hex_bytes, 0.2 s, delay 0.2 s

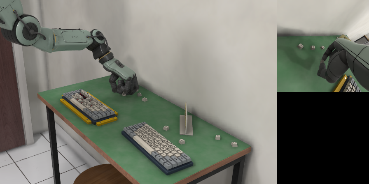R -53 630 1384, -1 100 -2, 95 0 -32, 2, tips 23 40 128, 25 69 131, 8 53 79, -13 51 71. Base. Camera 650, 0 41 91, 100 -1 0

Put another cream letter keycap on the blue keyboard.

7F57DF7F67AE6D26ABFF2800800800800800800800800800800800800800800800
